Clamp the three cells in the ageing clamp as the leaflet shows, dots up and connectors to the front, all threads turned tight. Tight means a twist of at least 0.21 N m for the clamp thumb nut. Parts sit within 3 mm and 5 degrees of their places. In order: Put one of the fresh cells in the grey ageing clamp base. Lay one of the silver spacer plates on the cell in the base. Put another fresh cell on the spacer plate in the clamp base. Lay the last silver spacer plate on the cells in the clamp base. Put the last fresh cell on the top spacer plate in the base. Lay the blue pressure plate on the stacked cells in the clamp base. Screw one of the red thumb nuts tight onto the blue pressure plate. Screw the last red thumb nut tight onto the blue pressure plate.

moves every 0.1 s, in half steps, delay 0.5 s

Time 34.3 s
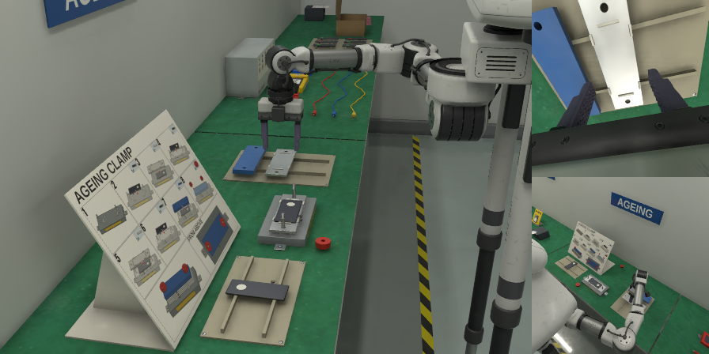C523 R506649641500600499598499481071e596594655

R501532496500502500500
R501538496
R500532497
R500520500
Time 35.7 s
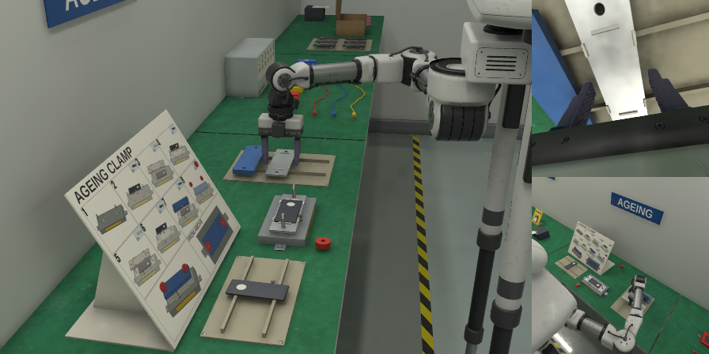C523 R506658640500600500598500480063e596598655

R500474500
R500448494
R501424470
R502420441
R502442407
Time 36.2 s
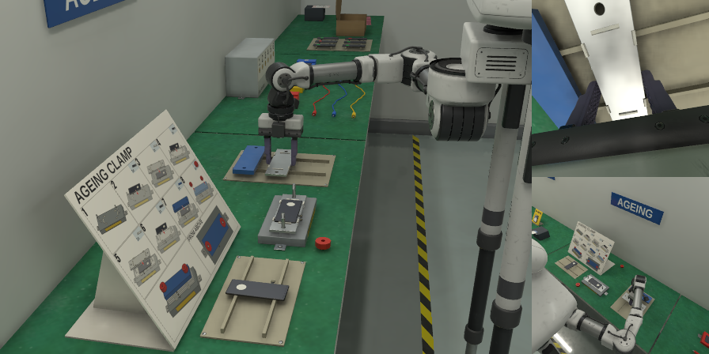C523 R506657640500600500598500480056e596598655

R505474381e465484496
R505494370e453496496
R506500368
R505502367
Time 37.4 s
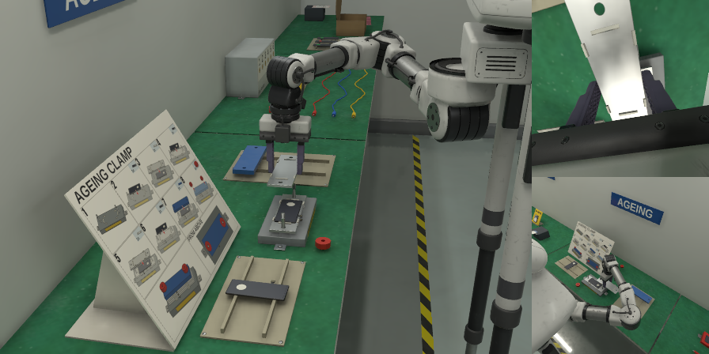C523 R507641581500600500598500480056e568584649

R499508490500500500500
hold
R500502500
hold
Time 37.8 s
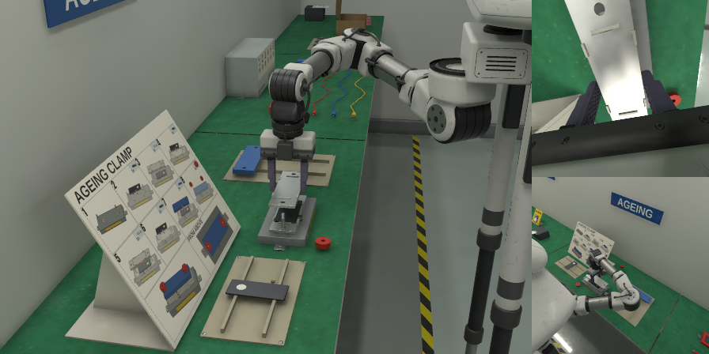C523 R508643561500600500598500480056e552582641

hold
hold
R501500501
R501504501
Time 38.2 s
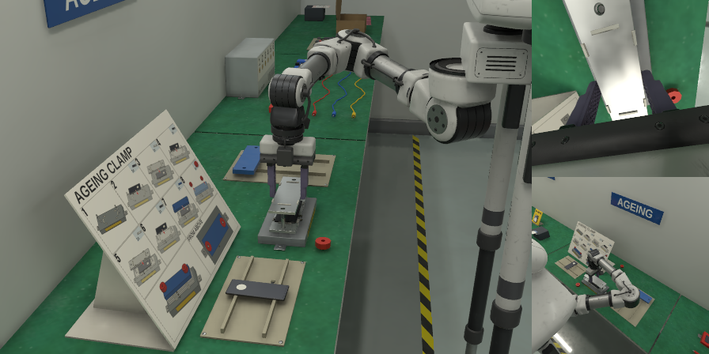C523 R508644560500600500598500480056e551583640

R501508501
R500510500
R500510500
R500510500
R500510500
R500510500
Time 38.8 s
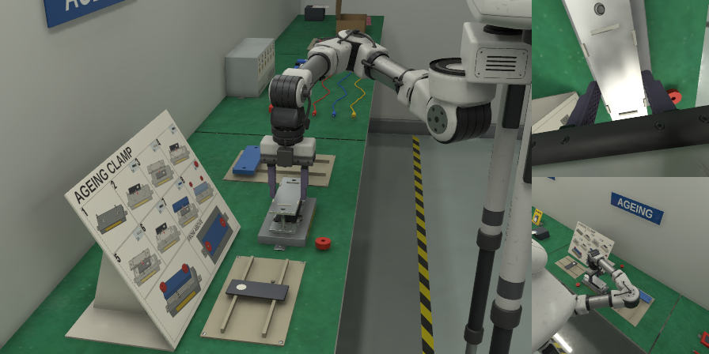C523 R508645560500600500598500480056e551583640

R500508500
R500508500
R500510500
R500510500
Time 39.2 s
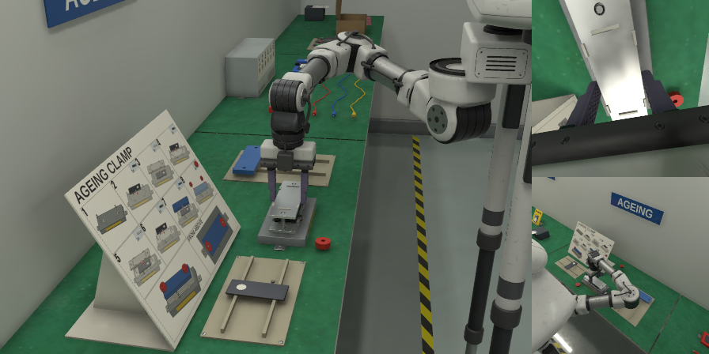C523 R508647560500600500598500480056e550584640

R500510500
R500508500
R500510500
R500510500
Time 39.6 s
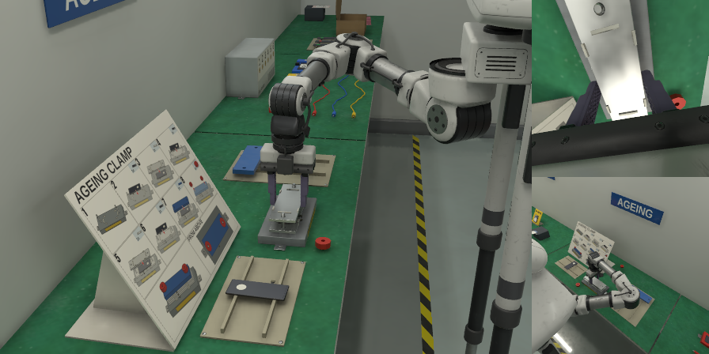C523 R508649560500600500598500480056e550585640

R500508500
hold
hold
R500502500500500500510
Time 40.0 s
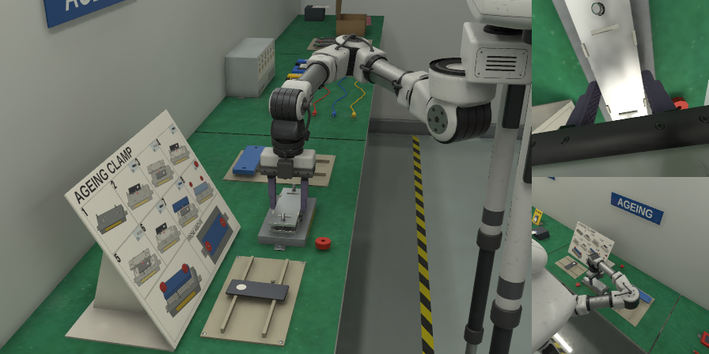C523 R508651560500600500598500480056e550586640

hold
hold
hold
hold
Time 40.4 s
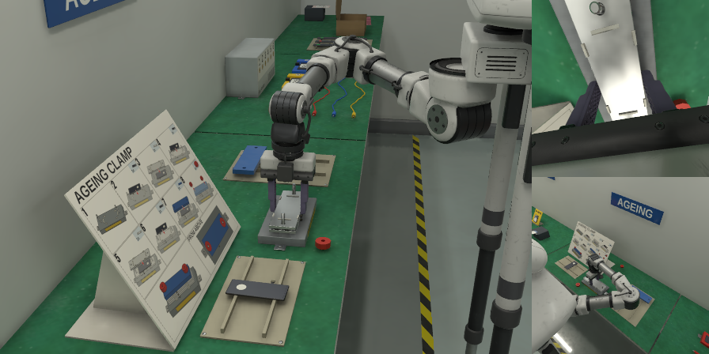C523 R508653560499600500598500480056e550587640

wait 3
R500476500
R500454494500496500500
R494442472500480500500
R487446439500462500497e446486458
R481466408501442499500
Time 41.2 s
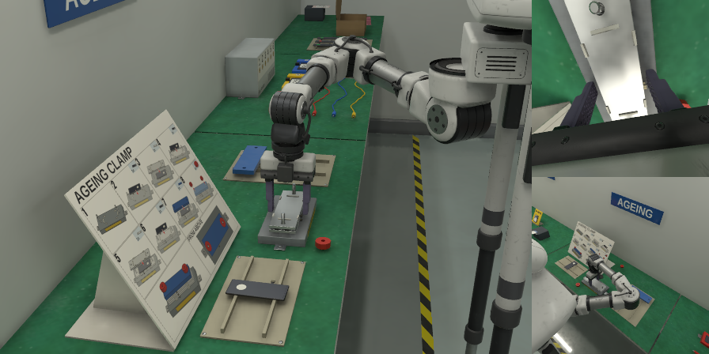C523 R508653560500600500598500480066e550587640

R475488388500430500500
R472500380500424500500
R474502379499424501500
R475502380499422501500
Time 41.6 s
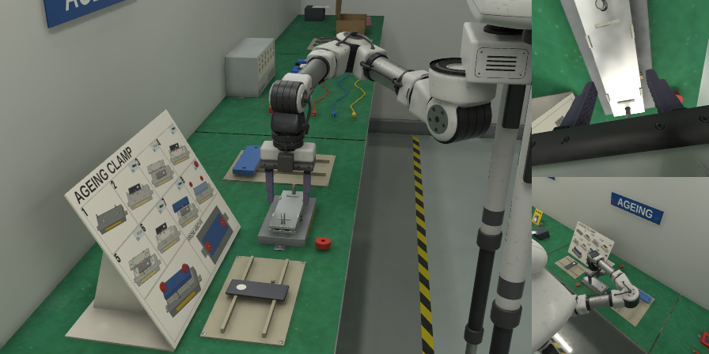C523 R507644556500600500599500489066e545583636

R475502380499422501500
R474502379499424501500
R474506379499424501500
R475518388499430501500
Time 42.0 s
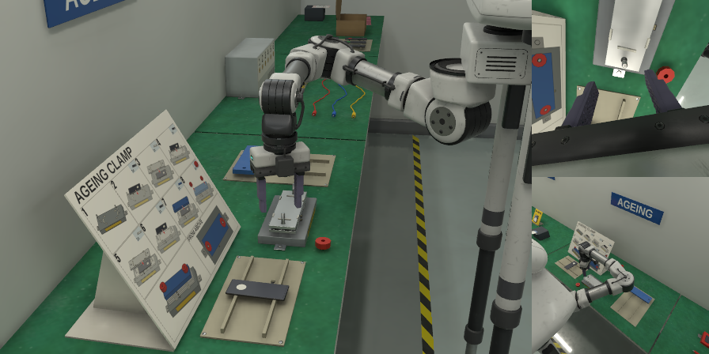C523 R502641533500600501592499539063e525584617

R480528404499438501500
R485536438500460500500
R491540469500480500500
R496530490497492500500
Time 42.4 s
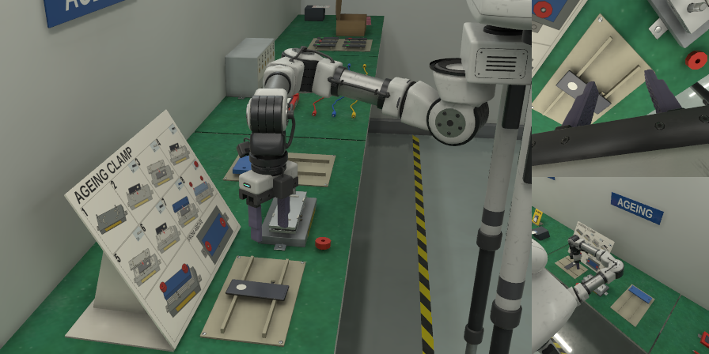C523 R496641508500600500558500581063e513586594

R499514499
R499504501
hold
R500502500
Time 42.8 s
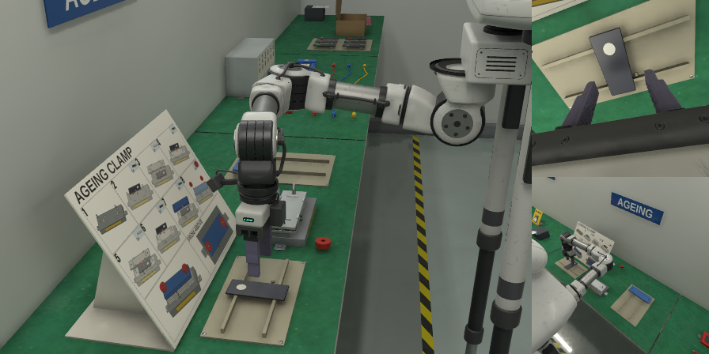C523 R493648491500600501524499597063e508591579

hold
hold
hold
R501514501500502500500
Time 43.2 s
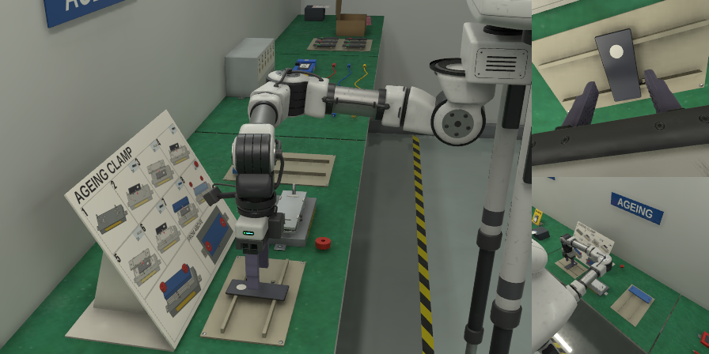C523 R492651490500600500522500598063e508592580

R503528503
R503536503
R501530501
R499518501
R500506500
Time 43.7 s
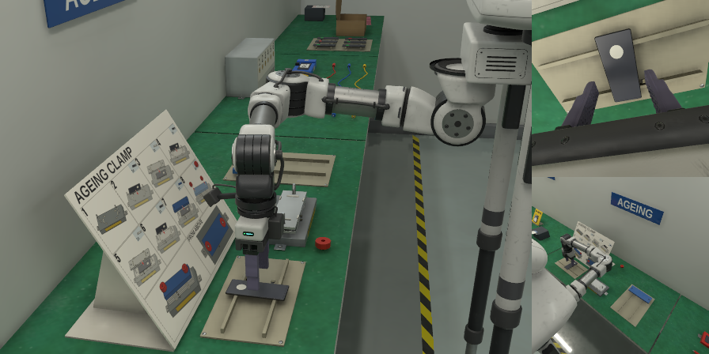C523 R492652490500600500522500597063e508592580

hold
R500500500500500500480
hold
hold
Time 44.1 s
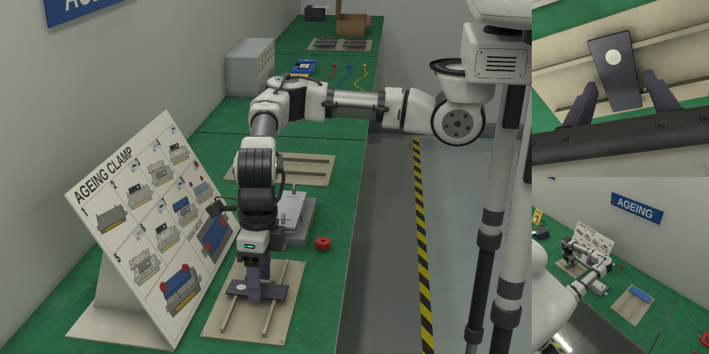C523 R493658491500600500523500597063e508595580

hold
hold
hold
R500500500500500500495
hold
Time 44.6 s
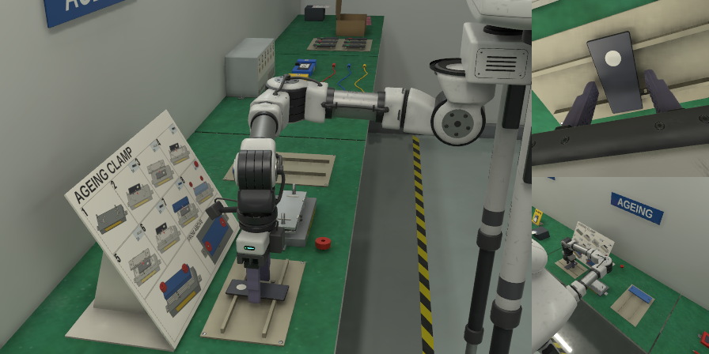C523 R493658491500600500523500597052e508595580

hold
R500478500
R501452504500504500500
R506428523500514500500
R512422548501530501500
R518442582500550500500
R522470609501568499500
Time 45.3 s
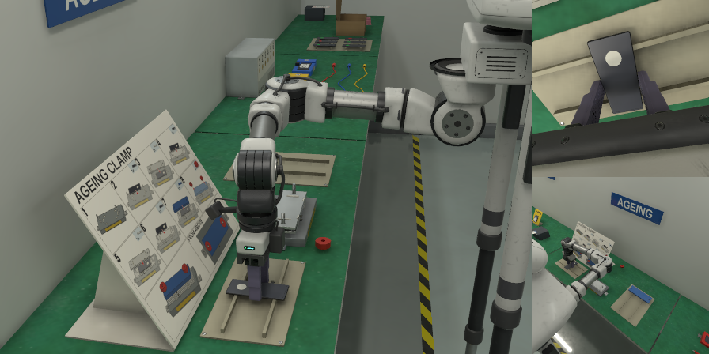C523 R493655491500600500523500597046e508595580

R523490621500576497500e545494614
R525498623501578499500e555496616
R526504624501578499500
R526504624501578499500
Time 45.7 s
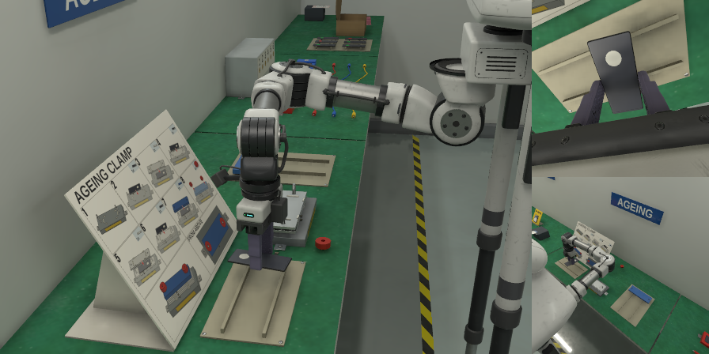C523 R495642503499600500548501588046e511586590

R526502624501578499500
R526502621501578499500
R526506616501574499500
R522512603501566499500
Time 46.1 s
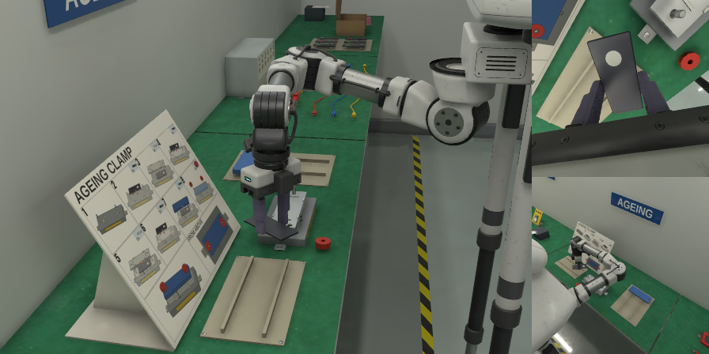C523 R500641526500600500584501555046e523585614

R515524571500544500500
R506532537500522500500
R502528513500508500500
R500514503
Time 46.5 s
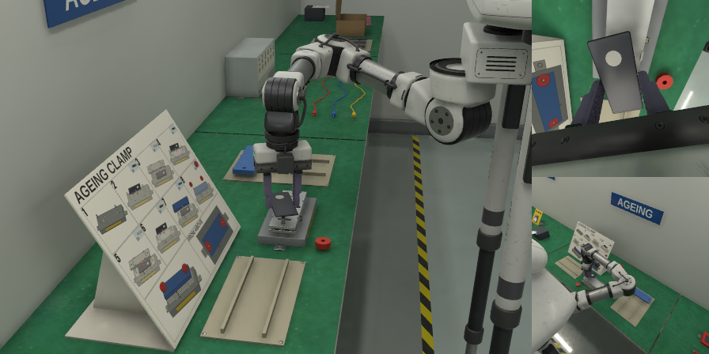C523 R506642551500600500600500503046e542583634

R500506500
R500502500
hold
hold
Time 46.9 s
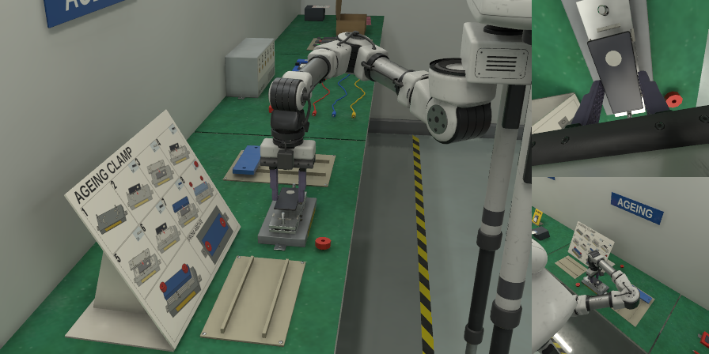C523 R508647561500600500598500481046e551585641

R500512500
R500522500
R501518499
hold
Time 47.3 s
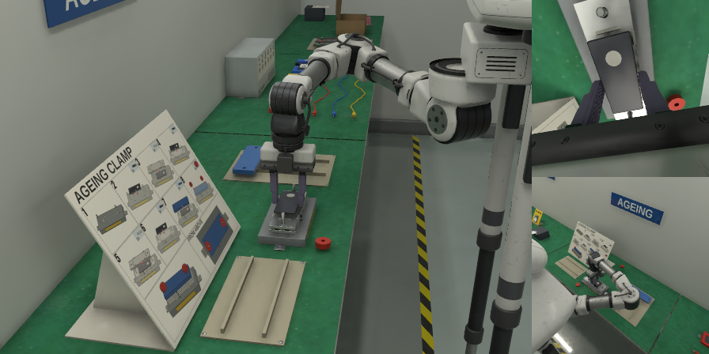C523 R508648561500600500598500481046e551585641

R500500500
hold
R500500500500502500512
R500500500
hold
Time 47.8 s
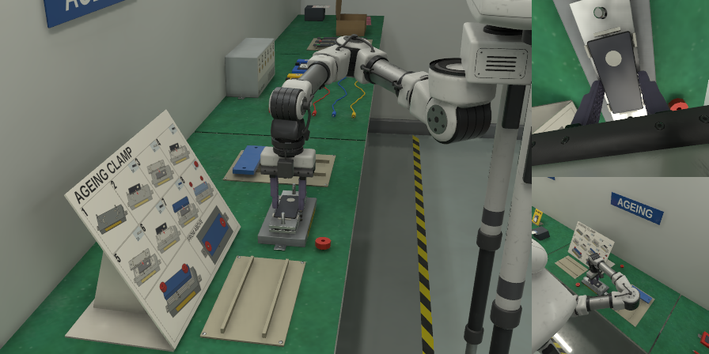C523 R508651561500600500598500481046e551586641

hold
hold
hold
hold
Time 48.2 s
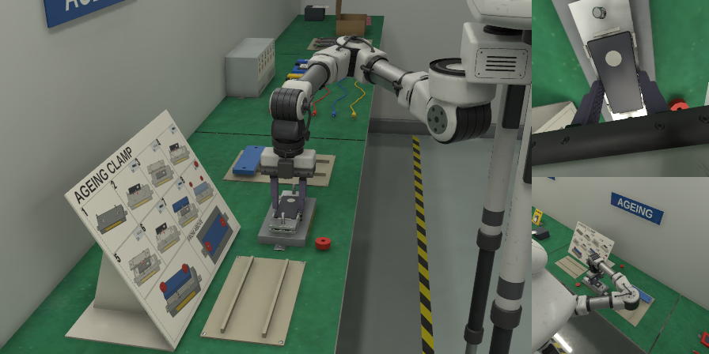C523 R508651561500600500598500480046e551586641

hold
R500474500
R497450509500500500513
R488446547
R475462591
R467480619
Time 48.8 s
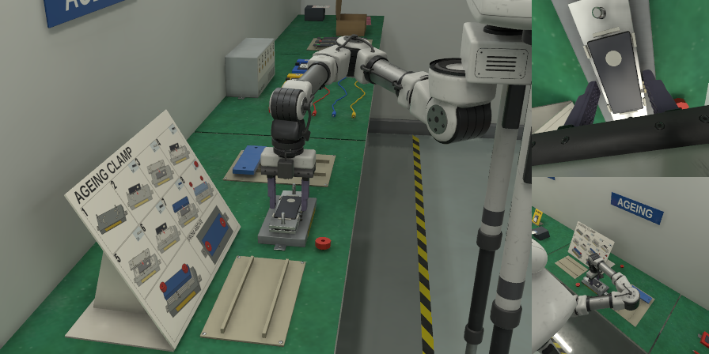C523 R508651561500600500598500480058e551586641

R463494629
R463500632
R461502633
R461502633501498501500
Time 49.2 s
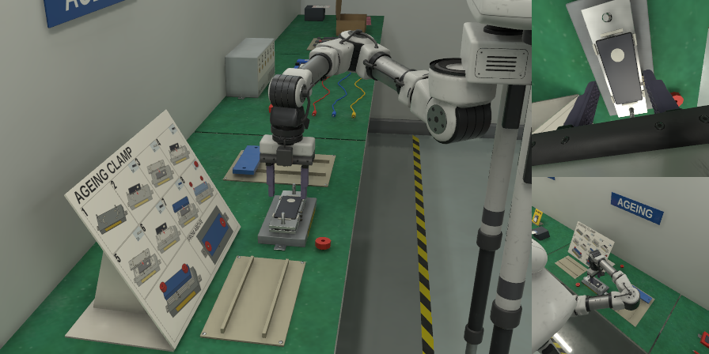C523 R506642567500600500598500480071e558583644

R461502633
R463502635
R461502633
R461508628
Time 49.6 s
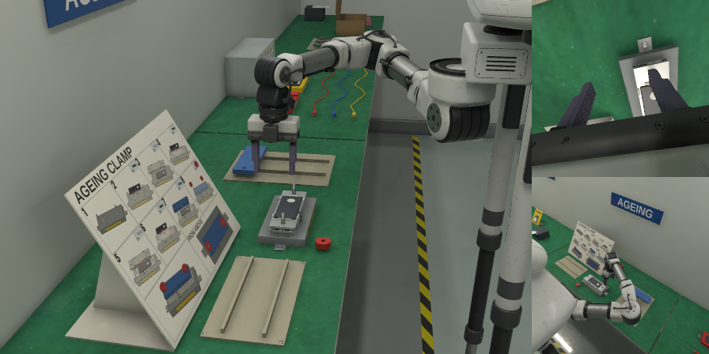C523 R499641594500600499598500480071e572586650

R465516618
R475526585
R483532548
R490526518
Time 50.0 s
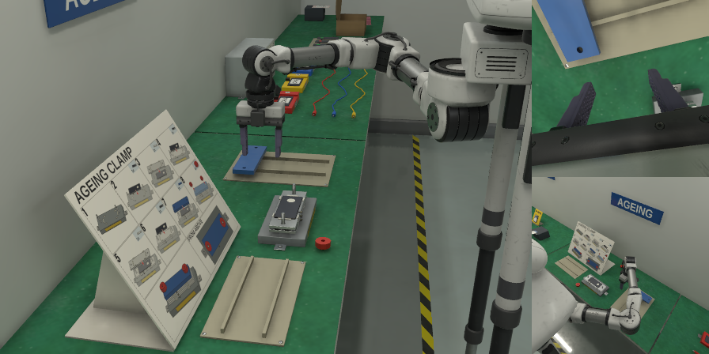C523 R492641622500600499598500481071e577588652

R496516504
R500506500
hold
hold
